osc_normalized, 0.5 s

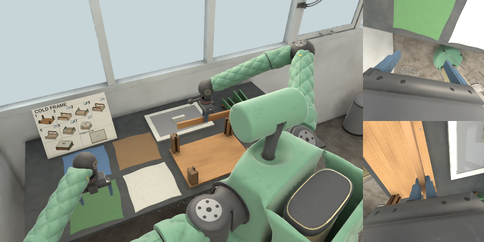R 643 -328 199, 0 0 -100, 93 -37 0, 12. L 562 405 233, 0 0 -100, -33 -94 0, 110. Base. Camera -235 606 1235, 59 -50 -63, -67 -74 -3

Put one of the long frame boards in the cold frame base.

[0.038, 0.046, -0.170, -0.004, 0.005, 0.060, 1.00, 0.001, 0.002, -0.002, 0.000, 0.000, 0.000, -1.00, 0.000, 0.000, -0.001]
